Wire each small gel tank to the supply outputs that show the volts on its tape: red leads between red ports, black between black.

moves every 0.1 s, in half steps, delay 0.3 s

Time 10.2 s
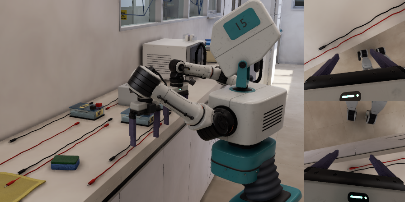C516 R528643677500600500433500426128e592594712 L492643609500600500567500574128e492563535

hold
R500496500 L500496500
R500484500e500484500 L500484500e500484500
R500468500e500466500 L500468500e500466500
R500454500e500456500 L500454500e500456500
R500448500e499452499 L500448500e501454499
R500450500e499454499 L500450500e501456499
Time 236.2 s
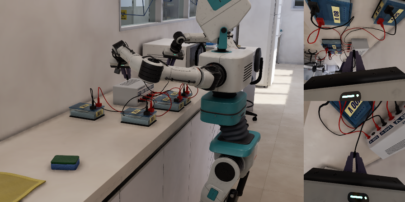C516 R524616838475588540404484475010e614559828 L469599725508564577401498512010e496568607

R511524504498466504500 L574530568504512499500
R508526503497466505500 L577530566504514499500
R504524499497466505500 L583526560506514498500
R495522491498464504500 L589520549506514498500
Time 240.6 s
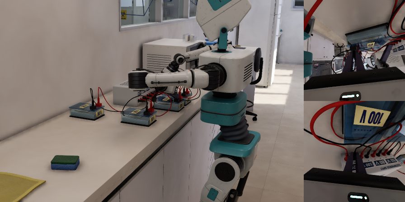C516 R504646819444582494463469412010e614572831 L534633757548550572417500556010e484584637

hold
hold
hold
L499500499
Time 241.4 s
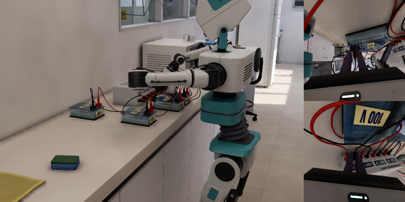C516 R504646819444583494463469412010e614572831 L534634757548551572417499556020e484584638

L497496497
L490486485
L483470475
L480452472
L483436478
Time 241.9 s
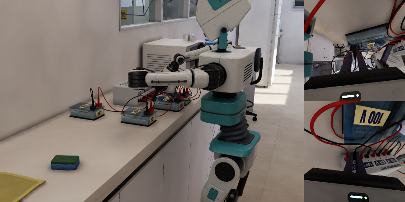C516 R504646819444582494464469412010e614572831 L534633756548551572417500556020e484584637

L485418492
L481416512499498499500
L465442545499492499500e496464535
L453470574501486499500
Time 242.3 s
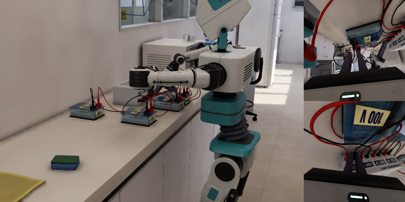C516 R504646819444583494463469412010e614572831 L530621751548551572417499556020e485581629

L449490588503482500500
L448500589500482500500
L446502590500484500500
L446502590501482501500
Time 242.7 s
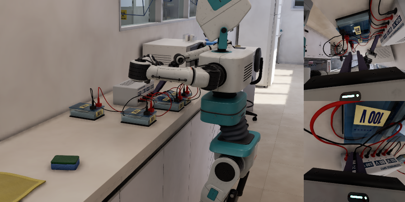C516 R504646819444582494464469412010e614572831 L522610763543550575413500550020e485573635

L446504590501482501500
L445504589501482501500e510492574
L445504589500482500500e514496576
L446502590500482500500e519498579
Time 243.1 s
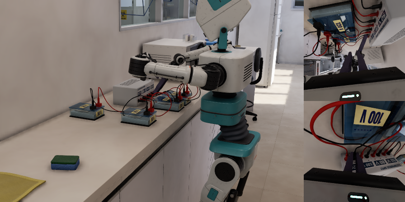C516 R504646819444582494464469412010e614572831 L511610782533551580408500539020e484572652

L446504590501482501500e523506581
L446508587501482501500e528512580
L451516581501482501500e531516577
L460528567501482501500e529520563
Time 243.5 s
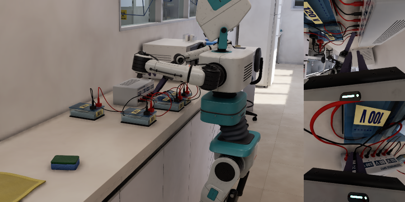C516 R504646819444582494463469412010e614572831 L499610802523551583404500527020e487572669

L476544537501486501500e516518534
L491552511501490501500e504514510
L497550500e499518501
R496500504 L500544500e499524501
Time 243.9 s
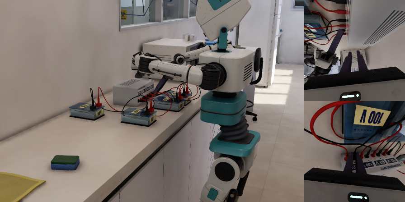C516 R504646819444582494464469412010e614572831 L490614818513550585401500515020e493576685

R485498508500502503500 L500540500e500522503
R474496513501502504500 L500536500
R468496515 L500538497
R468494515502502506500
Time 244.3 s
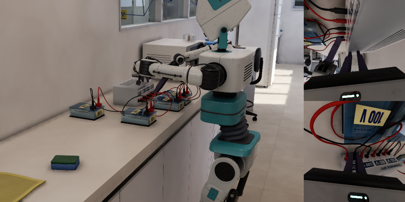C516 R503646819444583494463469412010e614572831 L489623818510549586401500512020e494580687

R471496515
R471496512
R478498509502502506500 L496538498
R486498505502500506500 L496532498
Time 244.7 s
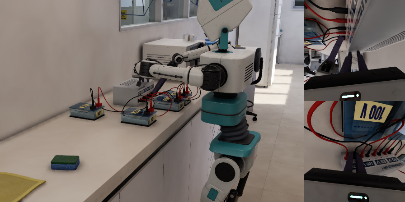C516 R502646820445583494463469412010e611572831 L490623818510547588401499511020e494582686

R491498502501500504500 L497512497
R494500502 L501496499
R494500502 L501492501
hold
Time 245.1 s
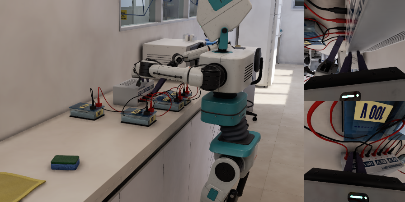C516 R502646820444583495463470412010e611572831 L489623818510547588401500512020e493582686

hold
hold
R496500501500500503510 L497492497
R496500501500500503507 L498482491500502500500
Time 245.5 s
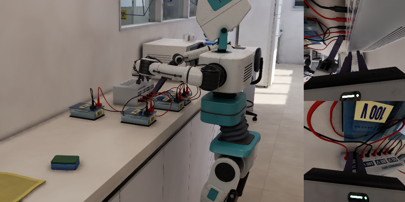C516 R502646820444583494463469412010e612573831 L490622818510550586401499512020e494579686

L497474487500504500500
L497466481500506500500
L499460474500506500500
L501456467500506500500
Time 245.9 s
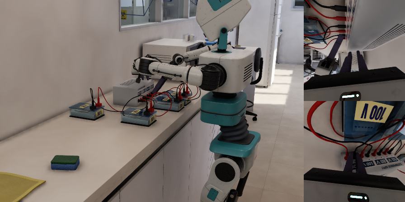C516 R502646820443582494464469412019e612573831 L489620817511550586401499513020e493578686

R500500500 L504460459500508500500
R503498500 L507462454500508500540
R511484501 L510468451500508497540e485480452
R523464501 L513472448499508499540
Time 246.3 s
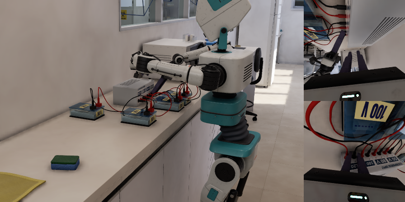C516 R501646820443582494464469412020e612573831 L489611811515550585402499517020e491574680

R535448504500502500500 L515478444500508500540
R544440504 L516480443500508500540
R549428504500504497500 L516482443500508500525
R556420506499506499540 L515480444500508500500
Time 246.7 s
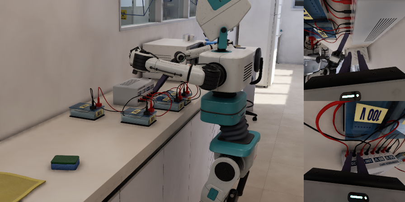C516 R505640820443582495463469412017e616572831 L491604799520550584403500523034e488570669

R560418511500506500540 L515480444499508499500
R561420515500508500540 L516480446499508499500
R562424522499512499540 L516482446500508500500
R565428528499514499540 L513484448500506500500
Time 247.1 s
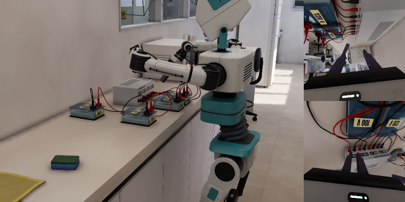C516 R516624822443582497460469414017e628572830 L495599787524550583404499528070e485568657

R565432531500514497536 L511486455500506500500
R560438532500514497500 L512486462500506500500
R548452527500512500500 L509490471
R534466521500510500500 L506494479499504499500
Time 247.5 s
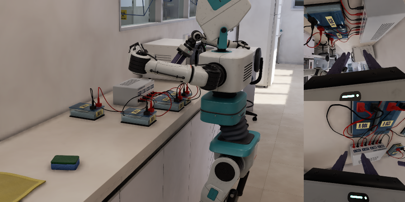C516 R531607827443582502453469418057e640575828 L498596775528550582406499533070e485568646

R518482511 L504496489
Le502494496
hold
hold
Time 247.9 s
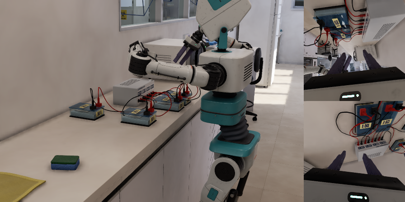C516 R540598832443582507446469422069e645578826 L500593769531550581407500536070e485568640

hold
hold
hold
hold
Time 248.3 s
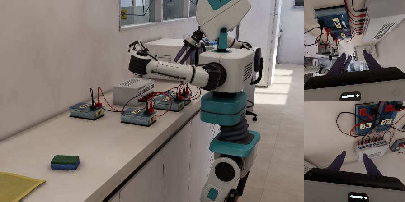C516 R540597832443582507446469422069e645578826 L500593769531550581407500536070e485567640

hold
hold
hold
hold
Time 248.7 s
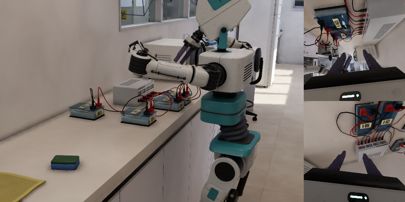C516 R540597832443582507446469422069e645578826 L500593769531550581407500536070e485567640

hold
hold
hold
hold
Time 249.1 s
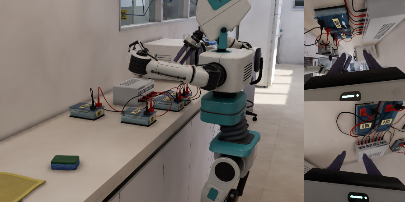C516 R540597832443582507446469422069e645578826 L500593769531550581407500536070e485567640

done
